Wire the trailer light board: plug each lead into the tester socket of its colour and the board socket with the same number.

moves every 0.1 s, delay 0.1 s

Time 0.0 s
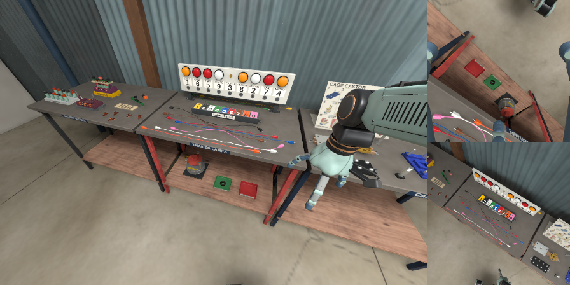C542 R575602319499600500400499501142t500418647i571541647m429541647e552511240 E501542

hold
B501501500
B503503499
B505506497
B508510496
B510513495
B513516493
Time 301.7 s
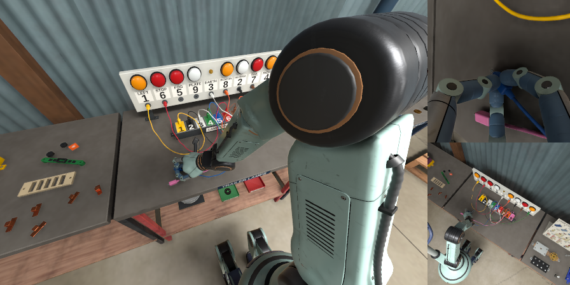C549 R463639333429566523563575479005t500493643i512503645m488504645e531520287 E482550

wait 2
R501491501500500499500
R503479502500501498500
R503467504501502498500
R503460509503504497500
R502456520506507496500i471489479m529489479
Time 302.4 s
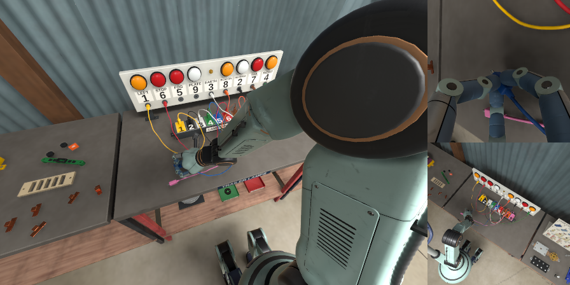C549 R464629334431568525565573479005t500494643i512503645m488504645e538514277 E482550

R501455530508511495500
R500459539509514495500
R499465546510516495500t500514491
R497471550509517495500
R497477552508519495500
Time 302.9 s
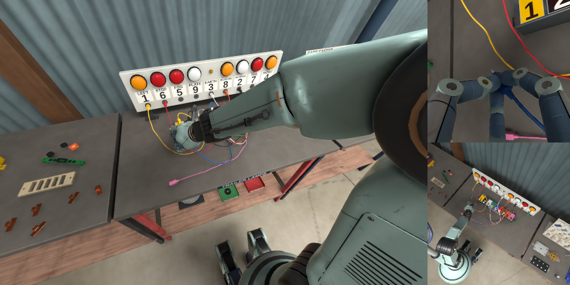C549 R464607357448567552565571474005t500494643i512504645m488504645e540512271 E482550

R497483555508521495500m530489478
R497490557508522495500i470489478
R495497557508522495500
R495505556508521496500i470490478
R494512551507519497500m530490478
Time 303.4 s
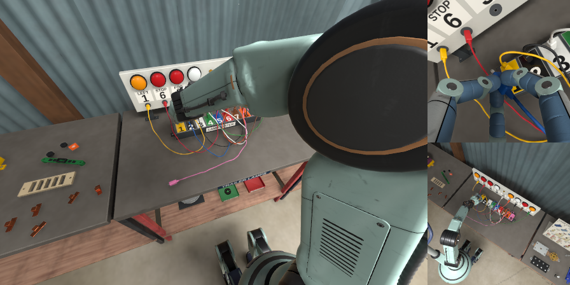C549 R463602388479562576558570459005t500494643i512504645m488504645e527520285 E482550

R493517546506516497500
R493519539505512498500
R493519531504508499500t500513492
R494518522503505499500
R495514515502503499500
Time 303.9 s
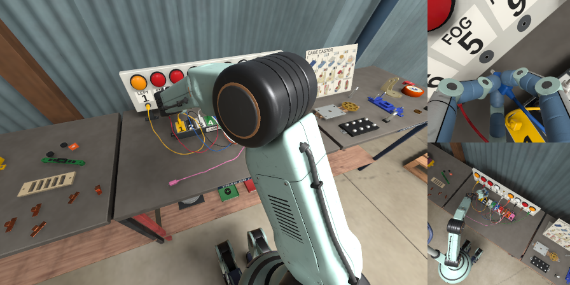C549 R460610406496556583552572453005t500494643i512504645m488504645e514535299 E482550

R498508508
R500503503m531490477
hold
Rt500512492i469490477
R499501500
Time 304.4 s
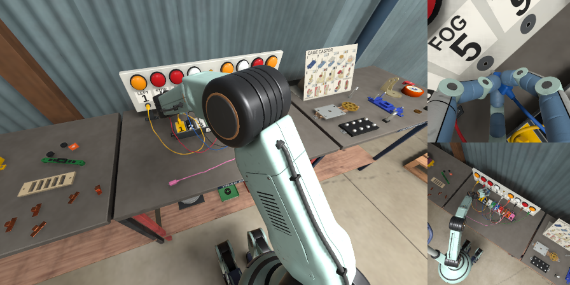C549 R460613409498555583551572453005t500494643i512504645m488504645e512537301 E482550

R498501503
R496500507499500500500
R496500508t500512493
R496501507499500500500
R497501507
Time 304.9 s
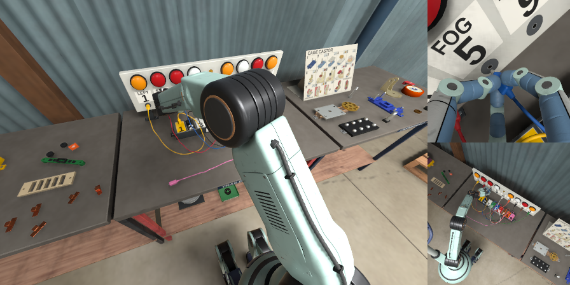C549 R458613412498556583551571452005t500494643i512504645m488504645e511540303 E482550

R498500507
R498500506
R498500508t500511493i470490478
R497501510
R497502511t500509494
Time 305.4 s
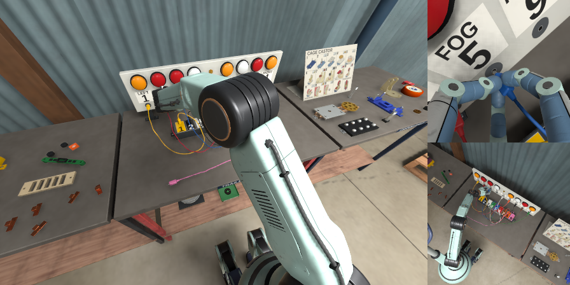C549 R457612415499557582551571452004t500496642i512506645m489506645e510542305 E482550

R496502510i469489478
R496502511t500513490i473485479m527485479
hold
Rt500512491
Rt500512492
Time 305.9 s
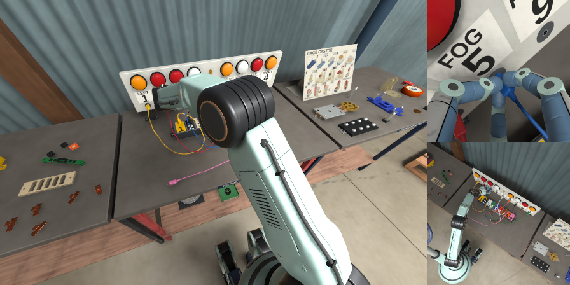C549 R456612417499557582551571452004t500497641i512506644m489506644e509543306 E482550

Ri472485480
hold
R498502505
R499502502
R500502499
R500502498t500513491m527486480
R500502498t500514490
hold
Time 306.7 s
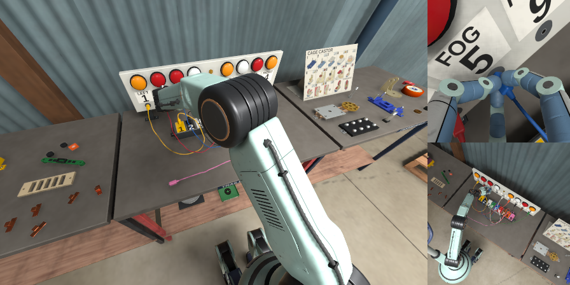C549 R457613415498556583551572452004t500495642i512504644m488504644e510542305 E482550

hold
Rt500512492i479490486m521491486
Rt500504497i492497496m508497496
Rt500499500i501501500m499500500
Rt500497500i502502500m497502500
R500499498t500496500i503503500m496503500
R500497496t500488502i506506501m493506501
R500492491500498499500t500487503i507507501m495505501
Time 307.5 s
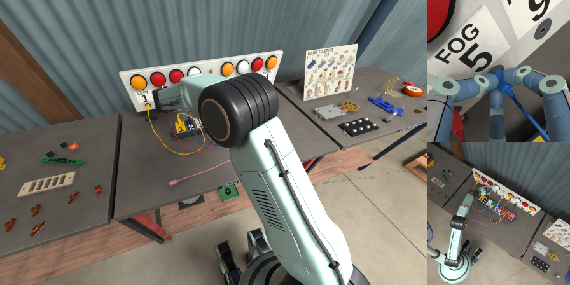C549 R457612414498556583551571452020t500485644i518509645m482508645e510541304 E482550

R501488486500495499500i503504501m497504501
R502481476499491499500t500496502m499502501
R504478466498487499500i499500501
R507478457498481498500t500499501
R509481451498477498500m500501500
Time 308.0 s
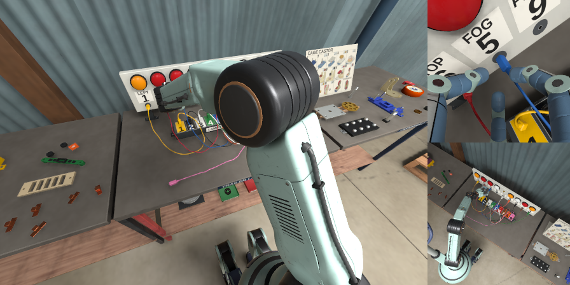C549 R459602397479558579564569466029t500478647i520511647m480511646e521527293 E482550

R511487448497474499500
R513494448496473499500
R513499448495472499500
R513504447494472499500
R513510446493473499500
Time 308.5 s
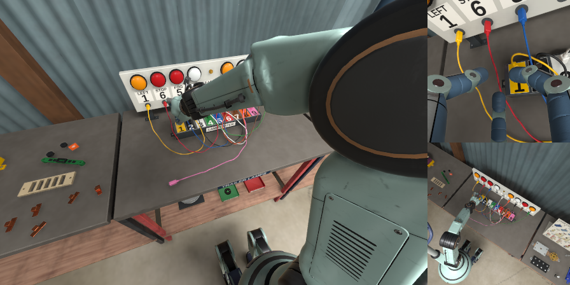C549 R464599371449563559574567494029t500477647i520511647m480511646e539513275 E482550

R513515447492474499500
R512519448491473499500
R512522451489474499500
R511525453487475499500
R509528455485476499500
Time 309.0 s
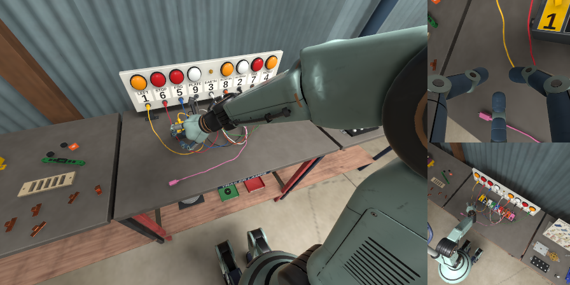C549 R470610339430570514572567519029t500477647i520511647m480512646e543511270 E482550

R507531460485477500500
R505532466485479501500
R502531475487482501500
R499530482490486501500
R498526489493490501500
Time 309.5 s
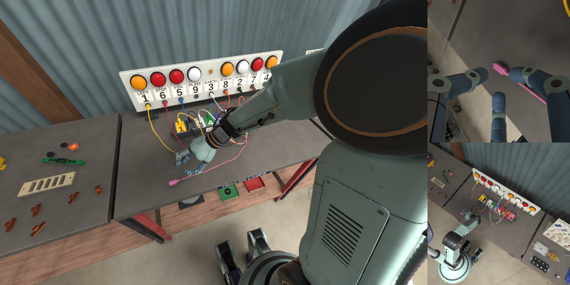C549 R472626323431568476563573525029t500477647i520511647m480512646e538517285 E482550

R497520494495493501500
R498512498
hold
hold
hold
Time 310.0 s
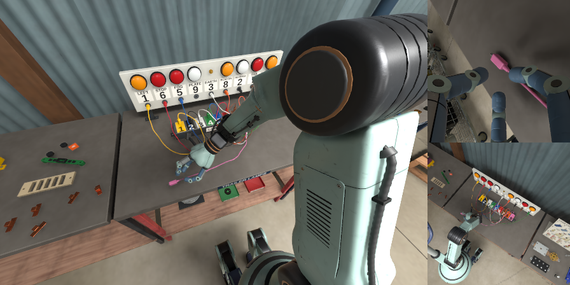C549 R471630322432567470562574526029t500477647i520511647m480512646e535521291 E482550

R494503499500499501500
R487507497500498501500
R483510495
R483511495500499500500
R486510495
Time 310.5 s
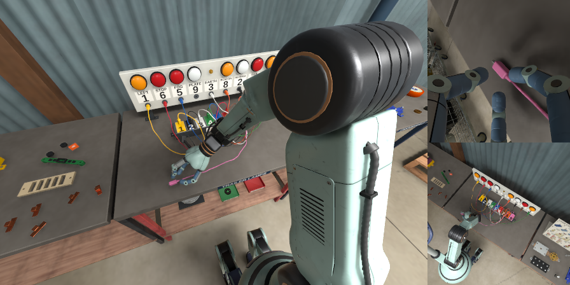C549 R465634320432566469561575527029t500477647i520511647m480512646e532523294 E482550

R489509496
R492507496
R496504498
R498502499
hold
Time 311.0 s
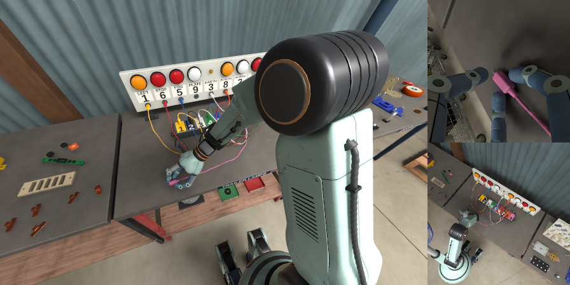C549 R461637319432566469560575527029t500477647i520511647m480512646e529525295 E482550

hold
hold
R500501500t500512500i490494500m510494500
R500502500
R500503500t500503499i496498498m503498499
R500503500t500509495i487493492m512493493
